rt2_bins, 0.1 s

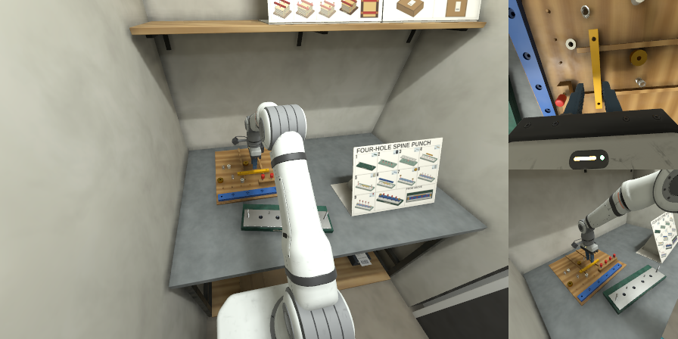R 703 14 88, -1 0 -100, 100 0 -1, 30. Base. Camera 6 136 692, 73 -13 -67, -17 -98 0

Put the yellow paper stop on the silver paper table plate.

0 128 129 120 128 128 128 186 128 128 128
